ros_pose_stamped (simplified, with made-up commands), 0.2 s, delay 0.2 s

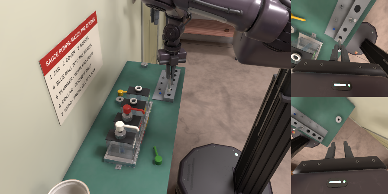R 485 -343 991, 0 1 -100, 65 -76 -1, 25. L 357 -48 870, 1 0 -100, -92 -39 -1, 8. Base. Camera 276 792 1434, 17 -76 -63, -98 -22 0
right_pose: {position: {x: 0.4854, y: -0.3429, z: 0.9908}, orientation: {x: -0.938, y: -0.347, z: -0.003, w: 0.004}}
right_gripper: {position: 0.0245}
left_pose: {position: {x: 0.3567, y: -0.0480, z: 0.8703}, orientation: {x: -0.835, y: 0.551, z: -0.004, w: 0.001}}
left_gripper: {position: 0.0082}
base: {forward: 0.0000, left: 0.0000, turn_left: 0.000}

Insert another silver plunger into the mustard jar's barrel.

right_pose: {position: {x: 0.4854, y: -0.3428, z: 0.9909}, orientation: {x: -0.938, y: -0.347, z: -0.003, w: 0.004}}
left_pose: {position: {x: 0.3839, y: -0.0036, z: 0.9318}, orientation: {x: -0.860, y: 0.510, z: -0.003, w: 0.001}}
left_gripper: {position: 0.0002}
base: {forward: 0.0000, left: 0.0001, turn_left: 0.000}
